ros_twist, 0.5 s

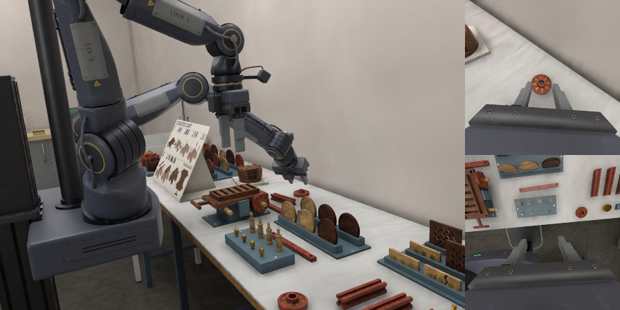R 312 -278 292, 0 0 -100, -2 -100 0, 64. L 703 42 65, 58 41 -71, 58 -82 0, 42. Base. Camera -44 -1048 440, 41 89 -20, 90 -43 -8

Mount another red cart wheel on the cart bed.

right_twist: {linear: {x: 0.001, y: 0.000, z: 0.000}, angular: {x: 0.00, y: 0.00, z: 0.00}}
right_gripper: {position: 0.064}
left_twist: {linear: {x: 0.037, y: 0.027, z: -0.059}, angular: {x: 0.00, y: 0.00, z: 0.00}}
left_gripper: {position: 0.042}
cmd_vel: {linear: {x: 0.000, y: 0.000}, angular: {z: 0.000}}
